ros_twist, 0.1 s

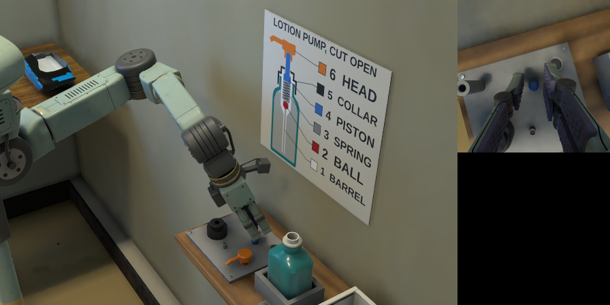R 490 -471 59, 34 -26 -90, -61 -79 0, 23. Camera -367 -1035 871, 68 51 -53, 60 -80 0

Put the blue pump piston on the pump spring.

twist: {linear: {x: 0.000, y: 0.000, z: 0.000}, angular: {x: 0.00, y: 0.00, z: 0.00}}
gripper: {position: 0.000}
